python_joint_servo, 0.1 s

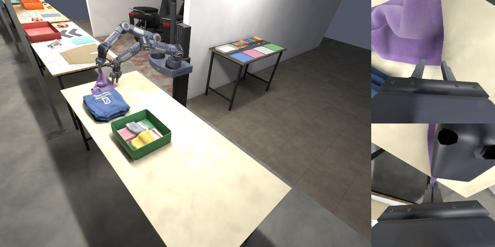R joints -3 66 14 54 -56 63 -102, 692 -169 137, 25 -24 -94, 70 71 0, 3. L joints -12 73 9 63 -32 40 -30, 613 -35 43, 16 -19 -97, -91 -40 -7, 42. Torso joints 576. Base. Camera 1211 1706 1045, -51 -57 -64, -78 62 8
right.servo_j([-0.050, 1.152, 0.241, 0.935, -0.984, 1.094, -1.785])
right.gripper.move(0.003)
left.servo_j([-0.215, 1.283, 0.163, 1.108, -0.551, 0.705, -0.523])
left.gripper.move(0.042)
torso.move(0.576)
base.move(0.000, 0.000, 0.000)

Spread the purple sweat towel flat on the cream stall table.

left.servo_j([-0.220, 1.297, 0.158, 1.107, -0.554, 0.692, -0.515])
